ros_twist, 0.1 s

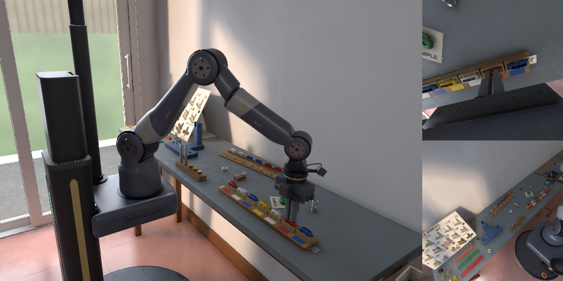R 365 -425 53, 0 0 -100, 1 -100 0, 6. Base. Camera -295 -988 570, 52 79 -32, 84 -54 2

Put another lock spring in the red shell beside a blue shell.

twist: {linear: {x: 0.000, y: 0.000, z: 0.000}, angular: {x: 0.00, y: 0.00, z: 0.00}}
gripper: {position: 0.016}
cmd_vel: {linear: {x: 0.000, y: 0.000}, angular: {z: 0.00}}
